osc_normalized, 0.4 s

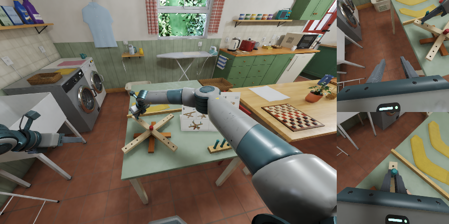R 796 110 115, 43 31 -85, 58 -82 0, 12. L 543 392 220, 58 -9 -81, -14 -99 1, 56. Base. Head -10 40. Camera 139 -12 679, 75 -13 -65, -17 -98 0

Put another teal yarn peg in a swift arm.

[-0.006, -0.002, 0.015, 0.000, 0.000, 0.000, 0.40, 0.000, 0.000, 0.000, 0.000, 0.000, 0.000, 0.12, 0.000, 0.000, 0.000, 0.000, 0.000]
